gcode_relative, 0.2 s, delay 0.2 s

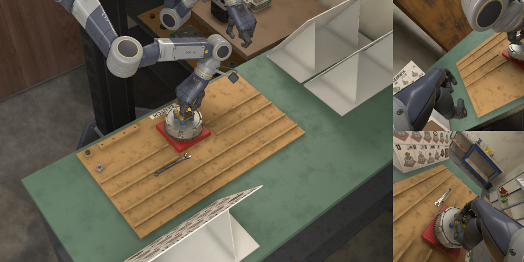R 459 -15 105, 1 -4 -100, 8 -100 4, 0, tips 14 35 106, 19 55 108, 7 44 64, -10 43 57, -22 41 52. L 362 259 202, 0 0 -100, -100 -1 0, 24, tips 16 -20 106, 16 -74 108, 6 -44 74, -10 -40 66, -22 -39 59. Base. Camera 1306 -699 1303, -49 42 -76, 61 79 3

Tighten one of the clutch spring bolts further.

T1 M100 (thumb) 0.1 1.0 -0.9
T1 M100 (index) 0.5 0.0 -1.8
T1 M100 (middle) 0.1 1.0 -1.6
T1 M100 (little) -0.9 -0.1 -1.8
T2 G91 G1 X0.0 Y0.0 Z0.0 A0.0 B0.0 C0.0 S24.4
